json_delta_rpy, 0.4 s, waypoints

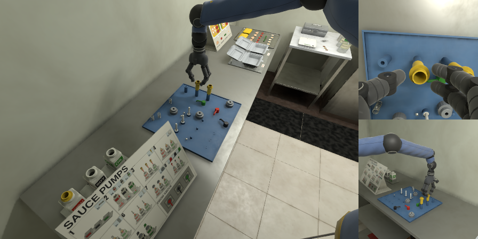R 834 -639 129, -6 1 -100, -100 -1 6, 41, tips 0 -32 176, 15 31 178, -15 32 178. Base. Camera 479 161 729, 35 -58 -74, -85 -52 1

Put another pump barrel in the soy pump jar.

{"arm": {"position": {"x": 0.5, "y": 0.2, "z": -24.5}, "rotation": {"roll": 0.0, "pitch": -0.2, "yaw": 0.0}, "grip": 0.28, "thumb": {"thumb_x": 0.0, "thumb_y": -0.9, "thumb_z": 0.7}, "index": {"index_x": 0.0, "index_y": 1.0, "index_z": 0.2}, "middle": {"middle_x": 0.0, "middle_y": -0.5, "middle_z": -0.2}}, "base": {"forward": 0.1, "left": 0.0, "turn_left": 0.0}}
